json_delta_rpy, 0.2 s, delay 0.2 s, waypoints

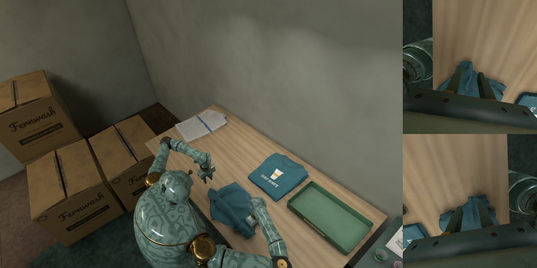R 417 -214 125, -1 0 -100, -100 0 1, 34. L 400 216 120, -1 1 -100, 100 0 -1, 36. Base. Camera -41 -675 1428, 34 66 -67, 81 -56 -14

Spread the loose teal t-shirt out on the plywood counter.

{"right": {"position": {"x": 17.4, "y": 14.5, "z": -43.3}, "rotation": {"roll": 0.1, "pitch": -0.1, "yaw": 0.6}}, "left": {"position": {"x": 9.6, "y": -15.4, "z": -37.6}, "rotation": {"roll": -0.2, "pitch": 0.0, "yaw": 0.0}}, "base": {"forward": 0.3, "left": 0.1, "turn_left": 0.0}}
